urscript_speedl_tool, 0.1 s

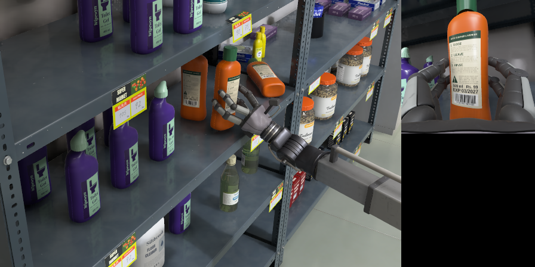R 85 705 1466, -77 -48 41, 42 10 90, 65, tips 19 -39 146, 18 41 146, -18 35 146, -18 -35 146. Camera 1617, 1 49 87, 100 -3 0

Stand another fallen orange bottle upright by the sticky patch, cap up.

speedl(in_tool([-0.051, -0.008, 0.028, 0.06, -0.14, -0.27]), a=5)
rq_move(153)
set_thumb([0.000, 0.000, 0.000])
set_index([0.000, 0.000, 0.000])
set_middle([0.000, 0.000, 0.000])
set_ring([0.000, 0.000, 0.000])
